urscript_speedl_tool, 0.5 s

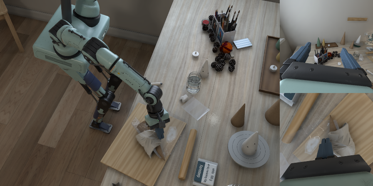R 70 1370 754, 16 93 -32, -89 -1 -45, 1. L 136 1049 1546, 87 8 -49, -50 16 -85, 94. Camera 1435, -1 81 58, 100 2 0

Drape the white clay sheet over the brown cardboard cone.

speedl(in_tool([-0.004, -0.004, 0.011, 0.00, -0.02, 0.00]), a=5) # right
rq_move(245) # right
speedl(in_tool([0.000, 0.000, 0.000, 0.00, 0.00, 0.00]), a=5) # left
rq_move(0) # left
